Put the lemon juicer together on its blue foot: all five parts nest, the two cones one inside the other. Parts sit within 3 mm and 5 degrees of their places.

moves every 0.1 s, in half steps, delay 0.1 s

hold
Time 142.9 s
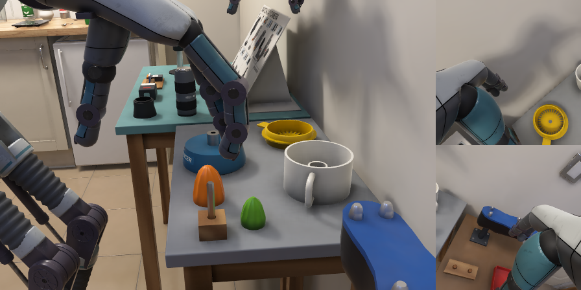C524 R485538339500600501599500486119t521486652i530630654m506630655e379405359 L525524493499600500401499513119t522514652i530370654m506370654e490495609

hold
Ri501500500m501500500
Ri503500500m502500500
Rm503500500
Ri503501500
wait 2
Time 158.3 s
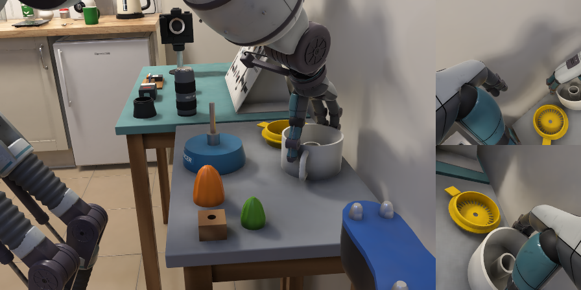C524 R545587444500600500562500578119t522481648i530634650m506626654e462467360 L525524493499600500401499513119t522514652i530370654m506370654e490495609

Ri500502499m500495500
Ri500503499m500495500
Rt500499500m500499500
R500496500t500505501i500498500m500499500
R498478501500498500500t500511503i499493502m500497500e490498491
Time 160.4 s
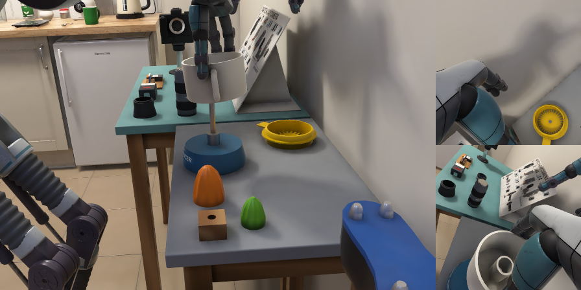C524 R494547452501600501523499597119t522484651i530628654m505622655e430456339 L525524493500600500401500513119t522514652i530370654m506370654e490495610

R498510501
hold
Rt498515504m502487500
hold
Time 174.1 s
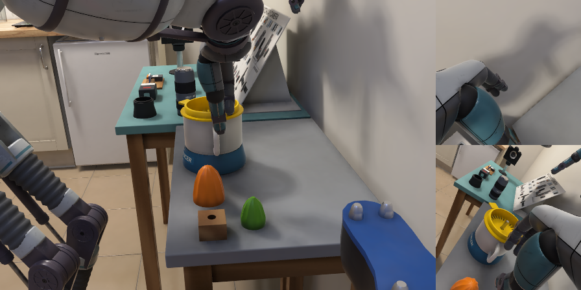C524 R502565412502599511497489599046t521524654i530591655m505591654e413485325 L525524493500600500401500513119t522514652i530370654m506370654e490495609

R540558413485480501500i500499500
R539560415485480501500e541510514
R535562421486480503500e541512516
R526554440488484502500e541506516
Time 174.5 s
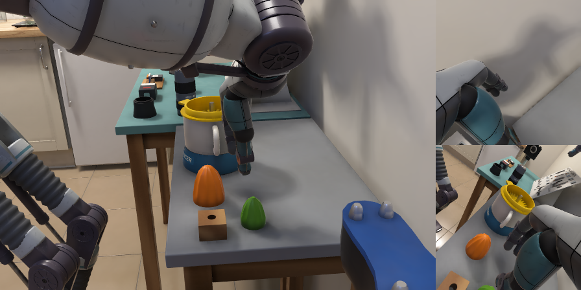C524 R508576397500600504485496599046t521525654i530591655m505591654e421487327 L525525494499600500401499513119t522514652i530370654m506370654e490496609

R518540465492490501500e532490514
R503528484e515490508
R503504497497498499500
hold
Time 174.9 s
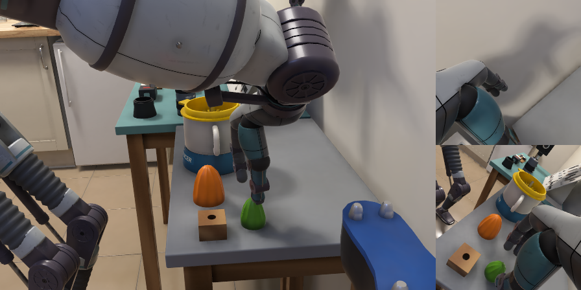C524 R511581392500600501480499598046t521525654i530591655m505591654e425486329 L525524493500600500401500513119t522514652i530370654m506370654e490495609

hold
R502514499t500502500i500499500m500498500
R501530502497500499500t500504499i500497499m501499500
R501542502t500502500i500499500m500499500
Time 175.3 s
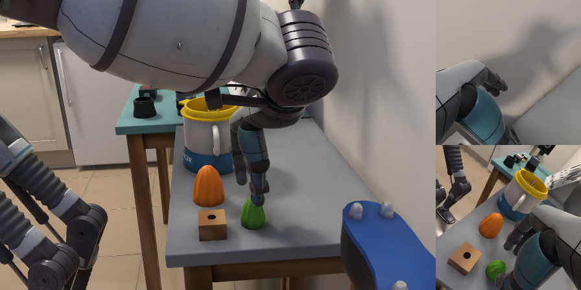C524 R511584392500600500480500598043t522526653i530590655m506590654e426486330 L525524493500600500401499513119t522514652i530370654m506370654e490495610

R501542502
R500538500
R500530500
R500516500
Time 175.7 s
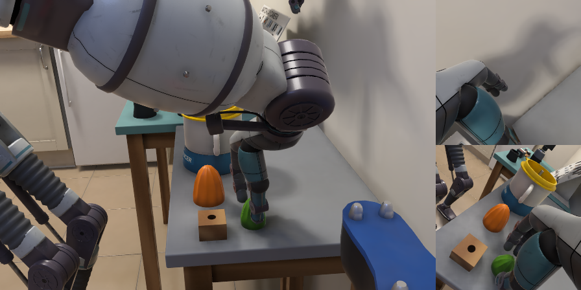C524 R511592393500600500480500598042t522527654i530590655m505590654e428489331 L525524493500600500401500513119t522514652i530370654m506370654e490495610

hold
hold
R500502500t500502500i500497500m500498500
R500504500503500501500t500505500i500494500m500495500
Rt500505500i500494500
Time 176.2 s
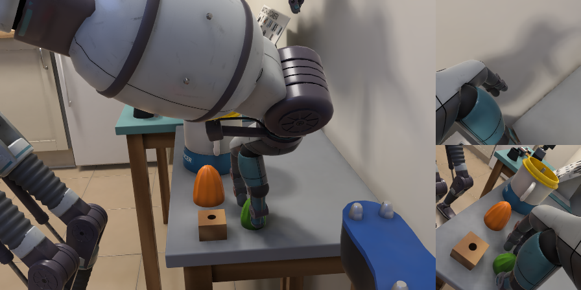C524 R511593393500600500480500598040t522528654i530588655m505589654e429489331 L525524493500600500401500513119t522514652i530370654m506370654e490495610

Rt500505500i500494500m500495500
Rt500505500i500494500m500495500
Rt500500499i500499499m500495500
Rm500495500
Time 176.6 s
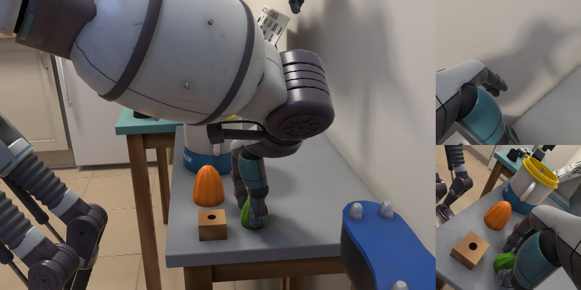C524 R511593393500600501480499598031t521531654i530583655m505583655e429489331 L525524493499600500401499513119t522514652i530370654m506370654e490495610

Rt500505499i500495499m501500500
Rt500510498i500493499m501500499
Rt500508499i500495499m500501499
Ri500495499m500499499
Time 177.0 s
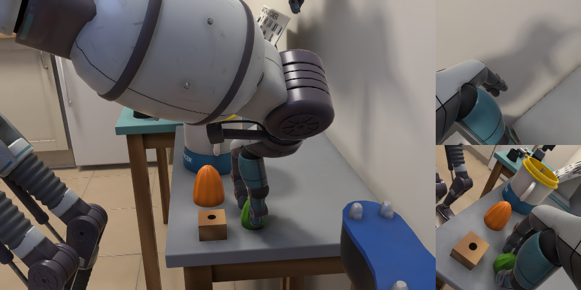C524 R511593393500600501480499598030t521532653i530581655m506582654e429489331 L525524493499600500401499513119t522514652i530370654m506370654e490495610

R500496500
R500476500t502507499
R497450505
R492426528500506500500i499494499
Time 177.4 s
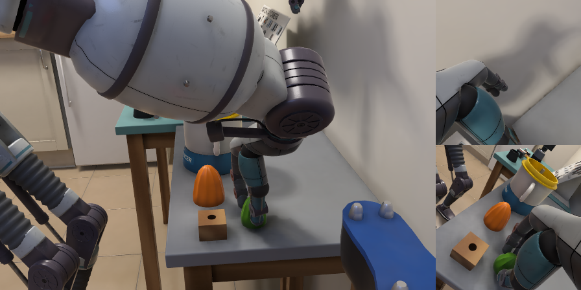C524 R511590393500600501480499598030t521532653i530582655m506582654e427487330 L525524493499600500401499513119t522514652i530370654m506370654e490495610

R486414553500510500500
R481416574500512500500t501508499
R476424586500512500500i500493498
R474432593501512502500t501509498e494470502
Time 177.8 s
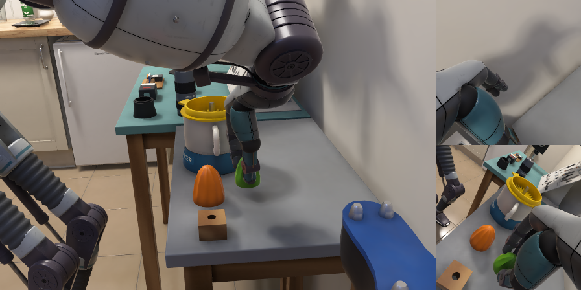C524 R508573404500600500487500599029t521532653i530582655m506582654e424478330 L525524493499600500401499513119t522514652i530370654m506370654e490495610

R475436595501512502500m500498500
R473442596503512501500t502509498
R472444600502512499500
R471450603502512499500e519462519
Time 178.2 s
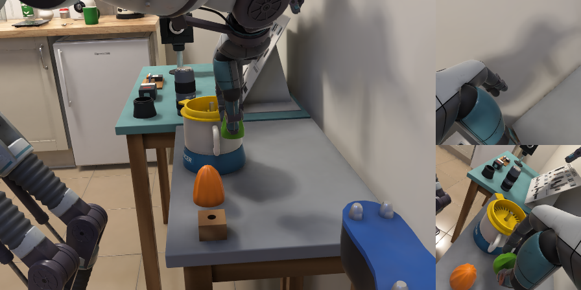C524 R502561424500600500496500600029t521532653i530581655m506582655e425470332 L525524493499600500401499513119t522514652i530370654m506370654e490495609

R472454604502512499500e525460523
R472468604502512499500e533460529
R473484602502510499500e541458535
R478510573503508501500
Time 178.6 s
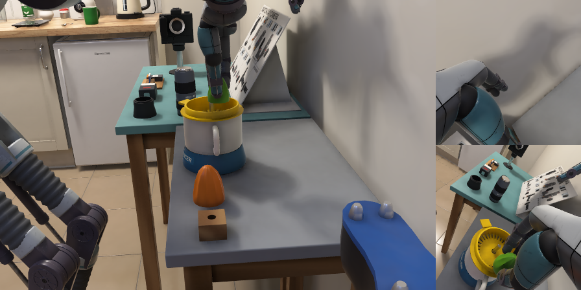C524 R495552448500600499505501600029t522532653i530581655m506582655e432461338 L525524493499600500401499513119t522514652i530370654m506370654e490495609

R488526540
R496524514502502499500
hold
hold
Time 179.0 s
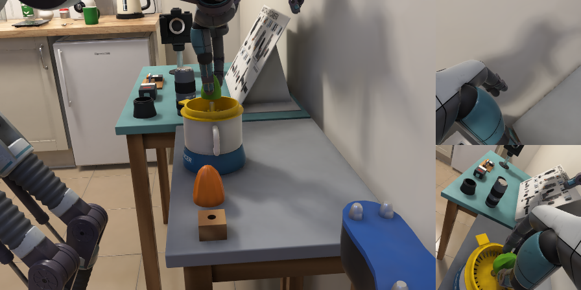C524 R494556453499600500507500600029t522532653i530581655m506582655e436459341 L525524493499600500401499513119t522514652i530370654m506370654e490495609

R500498500502500499500
R500500500502502499500
R501508497505508496500
R501514497506512494500
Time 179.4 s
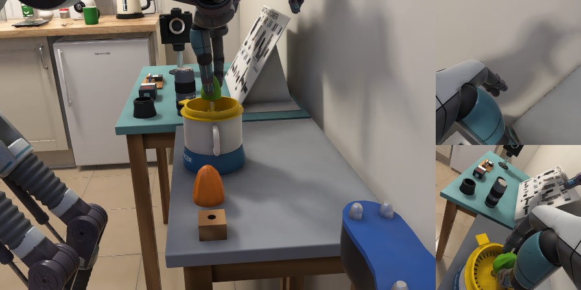C524 R494556453500600501508499600029t522532653i530581655m506582655e435460340 L525524494500600500401500513119t522514652i530370654m506370654e490495610

R499514498507508496500
R497512499
R500512500
R500510500
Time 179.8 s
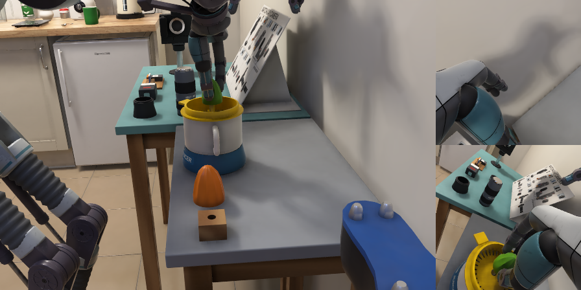C524 R494559453503600505513495599029t522532653i530581655m506582655e434462339 L525524493500600500401500513119t522514652i530370654m506370654e490495609

R500506500
R500506500
hold
hold
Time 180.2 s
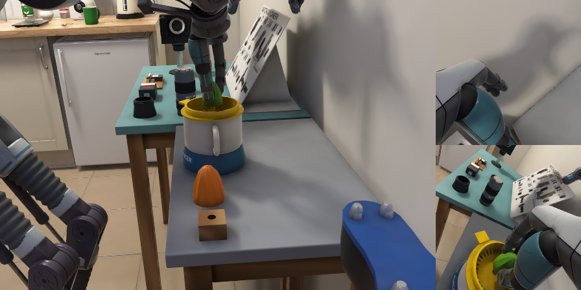C524 R494560453503600505513495599029t522532653i530581655m506582654e434462339 L525524494500600500401500513119t522514652i530370654m506370654e490495609

R500506500498506501500
R500506500498512501500
R497506499498518501500e496476508
R499506498499524503500
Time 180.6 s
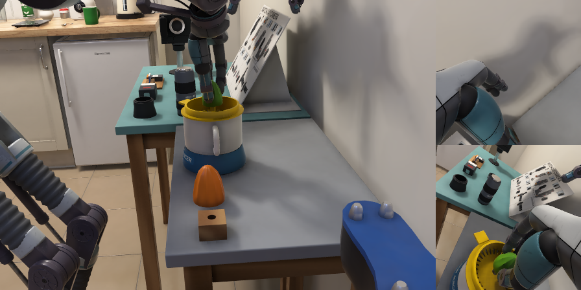C524 R494560453503600504518496598029t522532653i530581655m506582654e433458340 L525524493500600500401500513119t522514652i530370654m506370654e490495609

R499506498499526503500
R499506498498522501500
R499506498500514500500
hold
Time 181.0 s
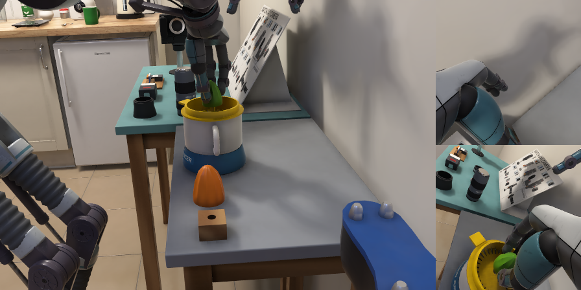C524 R494560453503600503534497594029t521532653i530581655m506582654e433449344 L525524493500600500401500513119t522514652i530370654m506370654e490495609

hold
hold
R502506499499504503500
R502506499499510503500
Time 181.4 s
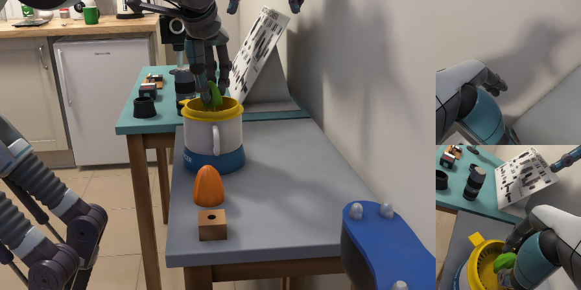C524 R494560453503600503535496593029t522532653i530582655m506582654e433448344 L525524493500600500401500513119t522514652i530370654m506370654e490495609

R501504502499518504500
R501500502501522504500e515412563
R500500500502524506500
R501498497501522504500
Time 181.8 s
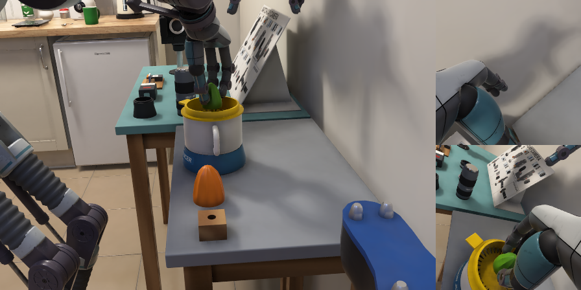C524 R494561453500600504547497588029t522532653i530582655m506582655e436433356 L525524493499600500401499513119t522514652i530370654m506370654e490495609

hold
R502500499498504501500
hold
hold
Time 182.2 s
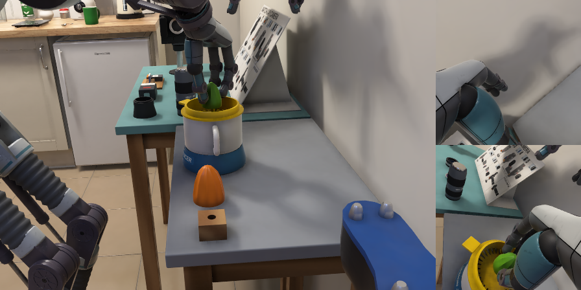C524 R494561453498600504554498584029t522532653i530582655m506582655e438424364 L525524494499600500401499513119t522514652i530370654m506370654e490495610

hold
hold
hold
hold
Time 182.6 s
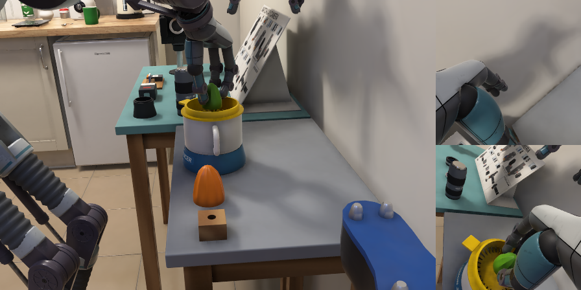C524 R494561453498600504554498584029t522532653i530582655m506582655e438424364 L525524494500600500401499513119t522514652i530370654m506370654e490495609

R500500500
hold
hold
hold
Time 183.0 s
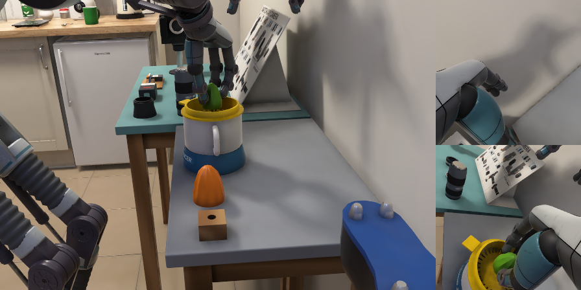C524 R494561453498600504554498584029t522532653i530582655m506582655e438424365 L525524493500600500401499513119t522514652i530370654m506370654e490495609

R500510500499498498500
R499520498501496497500
R499518498
R501508497
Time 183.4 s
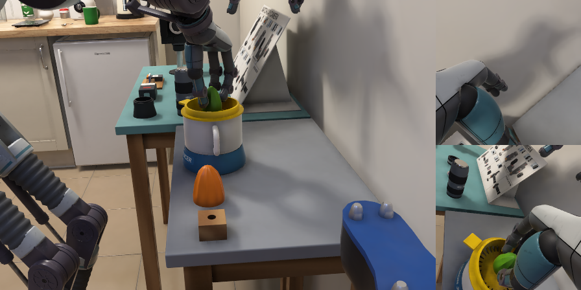C524 R494564453499600504553497585029t522532653i530582655m506582655e440426365 L525524494499600500401499513119t522514652i530370654m506370654e490495610

hold
hold
R501506502
R501512502
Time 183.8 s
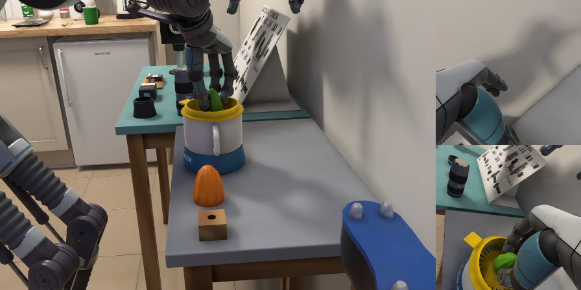C524 R494564452499600504553497585029t522532653i530582655m506582655e440426365 L525524493500600500401500513119t522514652i530370654m506370654e490495609

R501516502
R500514500501500502500
hold
R499502498
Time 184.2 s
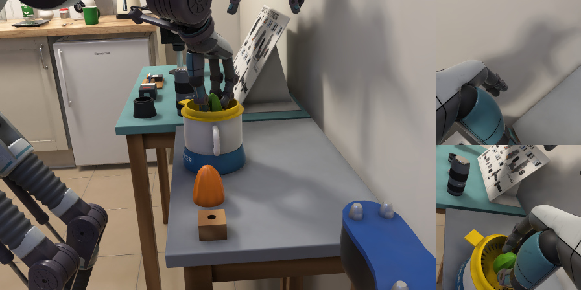C524 R494567453498600505553497585029t522532653i530582655m506582655e442427366 L525524494499600500401499513119t522514652i530370654m506370654e490495610

R500500500
hold
Rt501506499i499494498
Rt500502500i500498500m500499500
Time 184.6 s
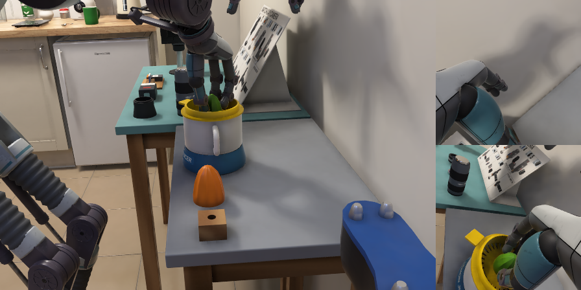C524 R494567453499600504553497585029t522532653i530582655m506582655e443427366 L525524494500600500401500513119t522514652i530370654m506370654e490495609

R500498500t500499500i500501500m500501500
hold
R500496500t500499500i500501500m500502500
R498478501499500498500i500501500
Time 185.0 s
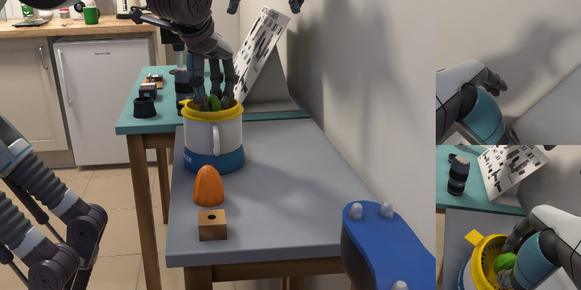C524 R494566453499600504553497585032t521531654i530583655m506583655e442427366 L525524493499600500401499513119t522514652i530370654m506370654e490495609

R499458503499498498500t500497500i500503500m500503500
R498452501499490498500t500494500i500508500m500507500e451536430
R499458492498480501500m500507500e452578400
R501462483498474501500t500497500
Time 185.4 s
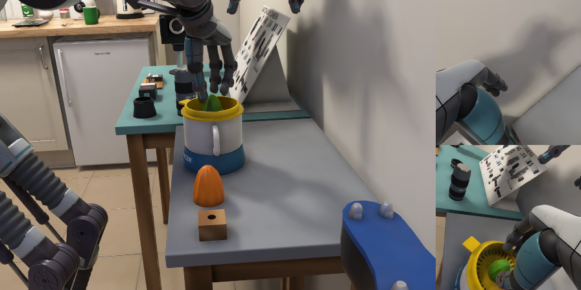C524 R494558453500600503547497588043t521526654i530590655m506589655e434432355 L525524494500600500401500513119t522514652i530370654m506370654e490495610

R501464470500468500500
R499472458500464500500
R497484448500462500500
R496496444500462500500
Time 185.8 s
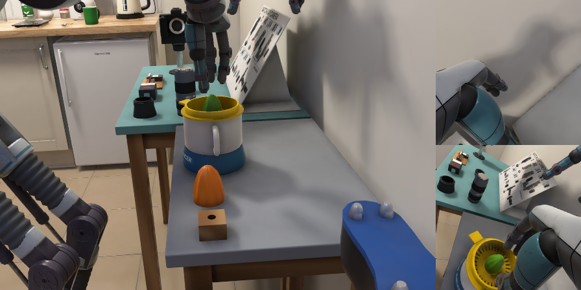C524 R493552445500600502524498597046t521525654i530591655m506591655e425453338 L525524493500600500401500513119t522514652i530370654m506370654e490495610

R495510442500462500500e477568463
R495518442498462501500e490556478
R498526444498462501500e500544487
R499528448498462501500e506532494
